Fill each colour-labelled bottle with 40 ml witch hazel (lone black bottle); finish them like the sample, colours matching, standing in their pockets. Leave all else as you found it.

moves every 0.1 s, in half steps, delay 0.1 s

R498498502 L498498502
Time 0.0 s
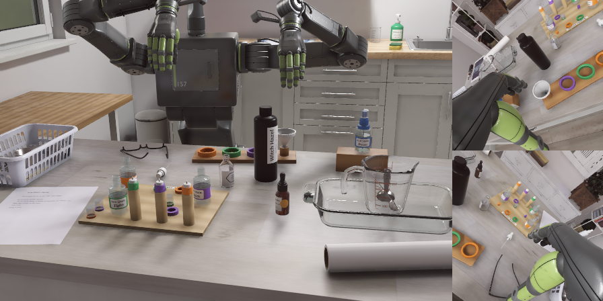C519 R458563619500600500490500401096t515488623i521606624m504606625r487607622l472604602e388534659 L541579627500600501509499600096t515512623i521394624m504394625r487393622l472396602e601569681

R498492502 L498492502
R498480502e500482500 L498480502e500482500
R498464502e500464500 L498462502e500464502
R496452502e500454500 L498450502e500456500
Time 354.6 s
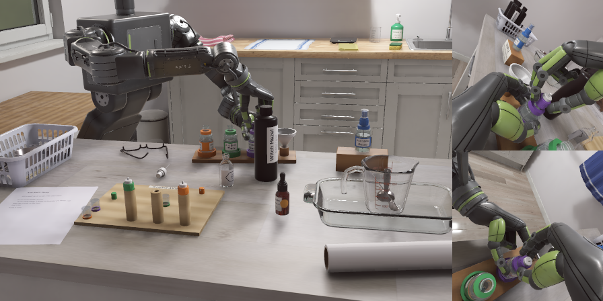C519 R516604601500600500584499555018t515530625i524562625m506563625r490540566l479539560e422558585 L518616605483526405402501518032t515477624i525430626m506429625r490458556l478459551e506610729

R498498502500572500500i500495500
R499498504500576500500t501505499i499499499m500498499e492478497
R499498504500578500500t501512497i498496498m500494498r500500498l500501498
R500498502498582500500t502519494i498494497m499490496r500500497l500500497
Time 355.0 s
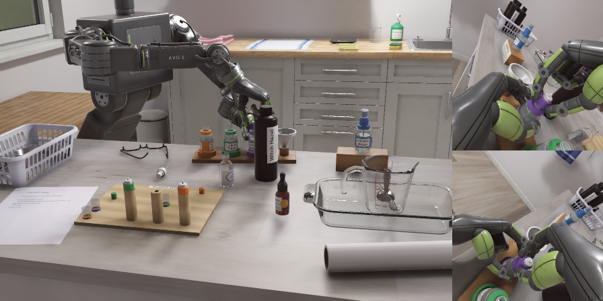C519 R516604602500600500599499510017t515528624i524558626m506564625r490540566l479539560e418553583 L518616604483526405402501518032t515477624i525430626m506429625r490458556l478459551e506610729

R500498500498586500500t502518494i498492497m499489496
R500498502500594500500m499488496r500500497l501500497
R500498502500604500500t501515495r500500497
R500498500500608500500l501501498e581494553
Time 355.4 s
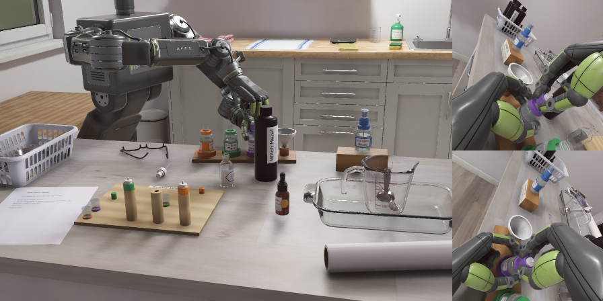C519 R516604602500600500581500442011t516533623i523556624m506564625r490540563l479539556e425550587 L517615604482526405402501518032t515477624i525430625m506429625r490458556l478459551e506610729

R500498500498610500500t500516495m500488495r500500497l500500498
R498498502498610502500
R498498502500610502500r500501497l500500498e578512577
R496498502500598500500
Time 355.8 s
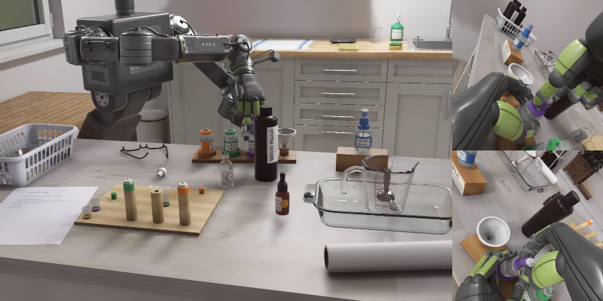C519 R517604602500600500513500401011t515533624i523556624m506563625r490540559l479540554e442551599 L517615604482526405402501518032t514477625i525431625m506430625r490458556l478459551e506610729

R496498502498580500500
R496498502500552502500t500517494i499493498m499488495r499501498l500501499e532502548
R496498500500522502500
R496498500500504500500
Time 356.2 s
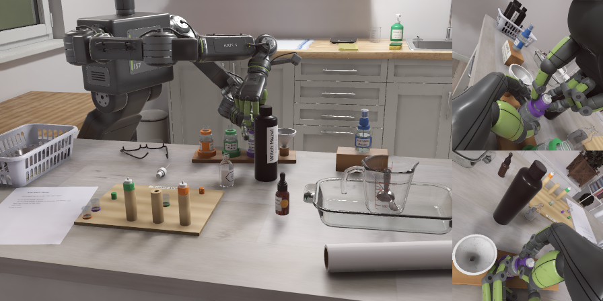C519 R517604602500600500455500411011t515533624i523556624m506563625r490541557l479540552e453552612 L518615605482526405402501518032t514478625i525431625m506430625r490458556l478459551e506610729

Rr500501499l500501499
hold
Lt504475493i498512497r499499500
hold
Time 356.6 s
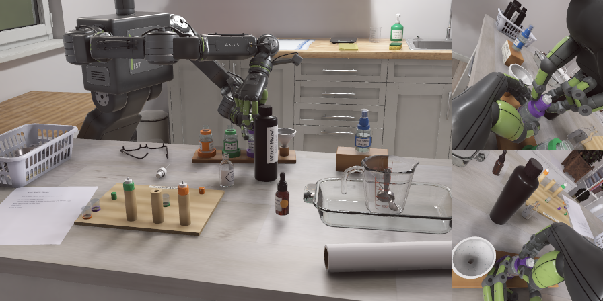C519 R517604602500600499453499412011t515533624i523556625m506563625r490542556l478541551e454552613 L517615605482526405402501518032t514478625i525431625m506430625r490458556l478459551e506610729

hold
R498498500500500500500
hold
hold
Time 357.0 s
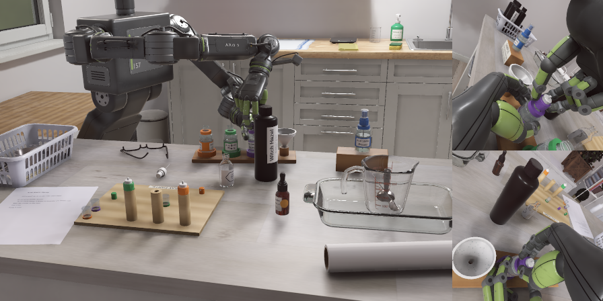C519 R517604602500600499453499412011t515533624i523555625m506563625r490542556l478542551e454552614 L518615605482526405402501518032t514478625i525431625m506430625r490457556l478459551e506610729

hold
R496498500502496500500t499514495i499495498m500489495
Rt500506498i500498499m500495498
R496498500502494500500t500499500i500501500m500501500
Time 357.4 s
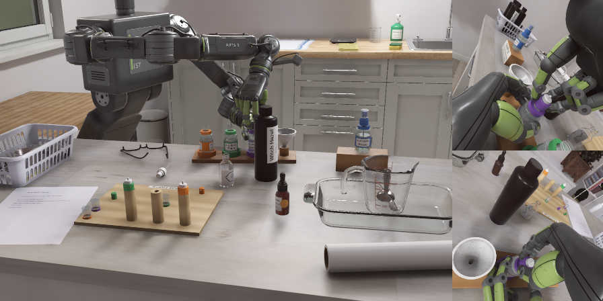C519 R517604602499600499453499412011t515533624i523555625m506563625r490542556l478542551e454552614 L518615605482526405402501518032t514478625i525431625m506430625r490457556l478459551e506610729

R496498500502488500500t500498500i500503500m500503500
R496498500502464500500t500496500i500504500m500505500
R496498500500438500500t500491500i501514500m500509499r500500503l500499503
R496498500500418500500t500491500i500516500m500506500r500499504
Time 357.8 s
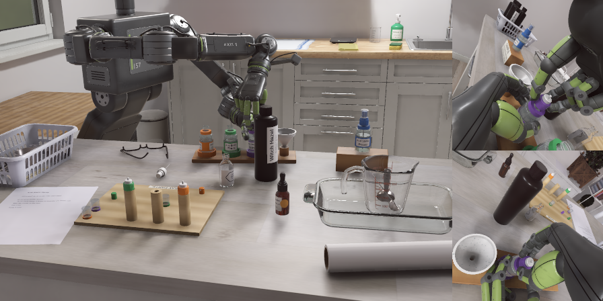C519 R517604602499600500464499407017t515530624i524559625m506566626r490542556l478542551e452551610 L518615605482526405402501518032t515478625i525431625m506430625r490457556l478459551e506610729

R496498500502408500500t500495500m500503500r500498507l501498506e435480433
R496498500502402500500i499504500
R496498502502402500500i500498501r500500504l500500503
R496498502502404500500r500500502l500500502
